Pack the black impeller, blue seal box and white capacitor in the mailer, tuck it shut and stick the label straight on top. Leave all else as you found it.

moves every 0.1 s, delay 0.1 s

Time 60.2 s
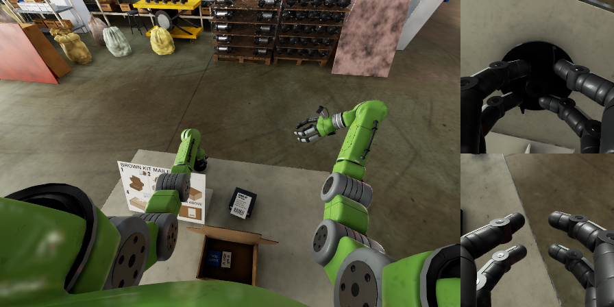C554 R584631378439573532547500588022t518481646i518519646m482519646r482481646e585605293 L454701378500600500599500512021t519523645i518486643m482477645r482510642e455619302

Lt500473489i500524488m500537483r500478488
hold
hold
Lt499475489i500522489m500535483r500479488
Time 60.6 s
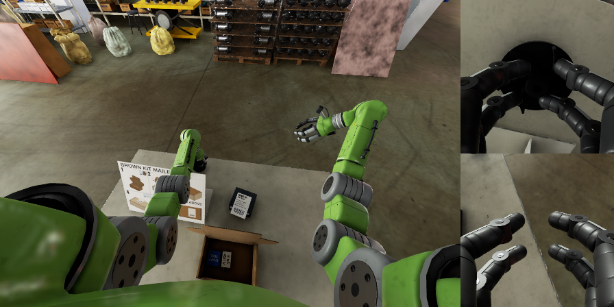C554 R584631378440573532547500588022t518481646i518519646m482519646r482481646e585604293 L454700377500600500599500512021t519523646i518486644m482477645r482510642e455619301

L499498497i500521490m500534484r500480489
L498498498t499476490i500520491m500533485r500481490
Lr500482490
hold
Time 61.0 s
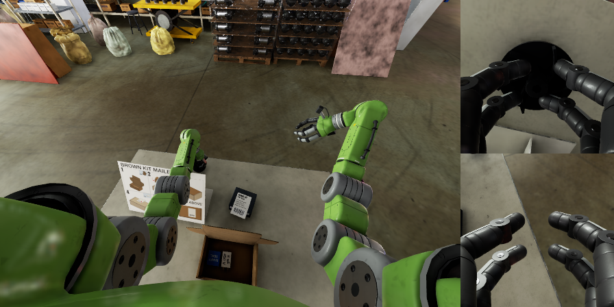C554 R584631378440573532547500588022t518481646i518519646m482519646r482481646e585605293 L454700377500600500599500512021t519523646i518486644m482477646r482510642e454620301

Lt500477491i500519492m500532486
hold
L499491496500501500500i500518492
L498478491500504500500m500531487r500483491
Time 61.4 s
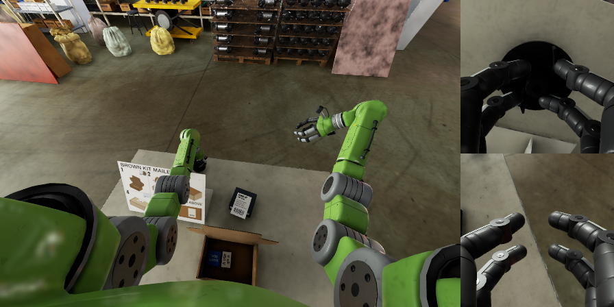C554 R584631378440573532547500588022t518481646i518519646m482519646r482481646e585604293 L453700377500600500599500512021t519523646i518486644m482477646r482510642e454619301

L496470488500505500500
L496467487500506500500e499499488
L496466488499507500500t499478491i500517493e499497491
L497465491499507500500e499495496
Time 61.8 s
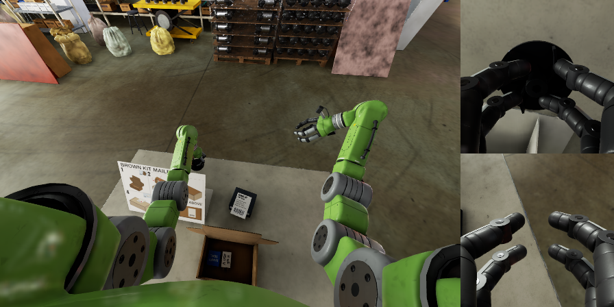C554 R584631378439573532547500588022t518481646i518519646m482519646r482481646e585605293 L452689373500600501600500505021t519523646i518486644m482477646r482510642e454620295

Re500499501 L498463494499508500500e499490499
L498462496499509500500
L498460498499509500500
L499460498499510500500
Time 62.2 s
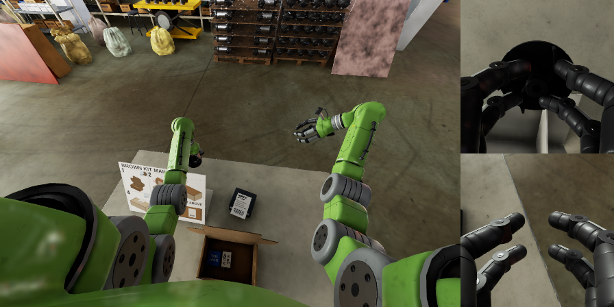C554 R584632379440573532547500588022t518481646i518519646m482519646r482481646e585606293 L451674370499600501600501493021t519523646i518486644m482477646r482510642e454618293

L499459498499510500500
L499458498499510500500
L499458499499510500500
L499458500499510500500
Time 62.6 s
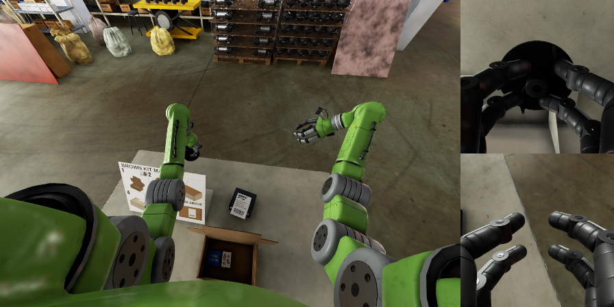C554 R584632378440573532547500588022t518481646i518519646m482519646r482481646e585606293 L451657370499600501598501478021t519523646i518486644m482477646r482510642e454610294

L499459499499510500500i500516493m500530487
L499459499499510499500
L499468499499508499500
L499484499
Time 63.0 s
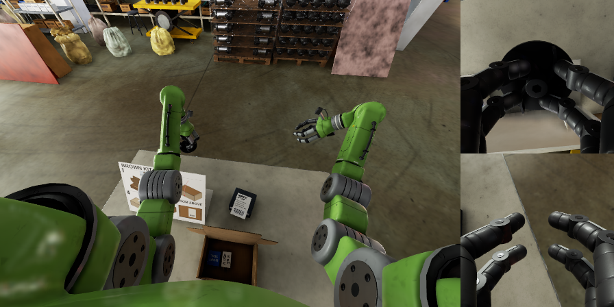C554 R584632378440573532547500588022t518481646i518519646m482519646r482481646e585606293 L451639370500600500593500464021t519523646i518486644m482477646r482510642e454599296

Le500490500
hold
hold
L499499498
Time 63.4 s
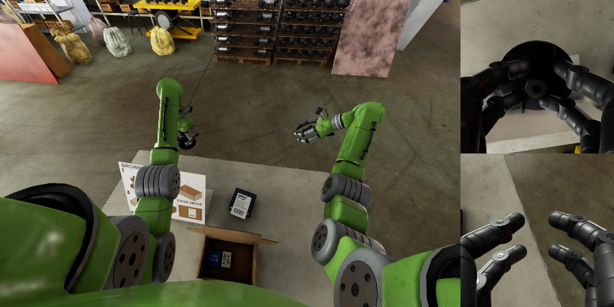C554 R584632378440573532547500588022t518481646i518519646m482519646r482481646e585606293 L451635370500600500592500461021t519523646i518486644m482477646r482510642e453595296

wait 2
B498500500
B492500500
B484501500
B474501500
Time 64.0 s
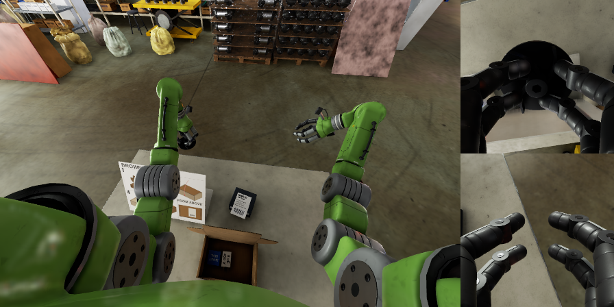C555 R584633378440573532547500588022t518481646i518519646m482519646r482481646e585606292 L451635370500600499592500461021t519523646i518486644m482477646r482510642e453595295

L498497494501500500500i500515494r500483490 B465501500
B458501501
B452502501
B445502501
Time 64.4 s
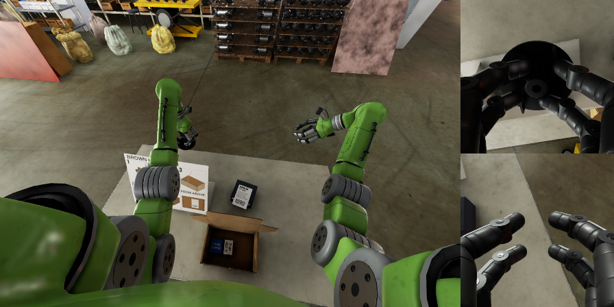C555 R584632377440573532547500588022t518481646i518519646m482519646r482481646e585606291 L451635369500600500592500461021t519523646i518486644m482477646r482510642e453595294

B440502500
B436502500
B433503501
B431503501
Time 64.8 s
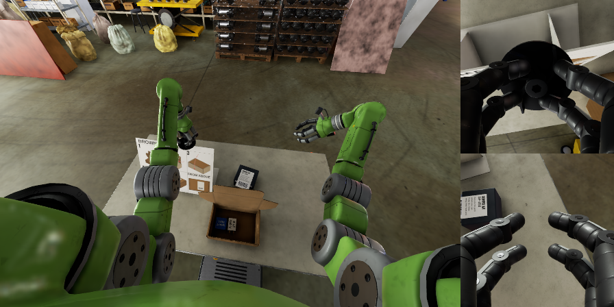C555 R584632378440573532547500588022t518481646i518519646m482519646r482481646e585606292 L451635370500600500592500461021t519523646i518486644m482477646r482510642e453595295

B431502501
B431502501
B432502501
B435503500
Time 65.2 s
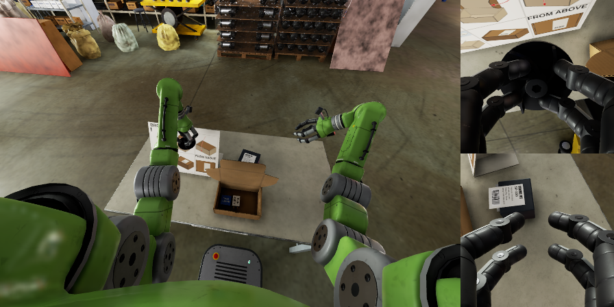C554 R584632379440573532547500588022t518481646i518519646m482519646r482481646e585606293 L451635370500600500592500461021t519523646i518486644m482477646r482510642e454595296

B440502500
L500500500 B445502500
B450502501
Lr500482490 B457502501
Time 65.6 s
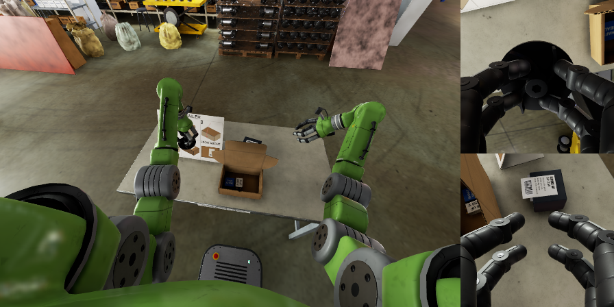C554 R585632379440573532547500588022t518481646i518519646m482519646r482481646e585606294 L451635371500600500592500461021t519523646i518486644m482477646r482510642e454595298

B464501500
B472501500
B481501500
B491500500
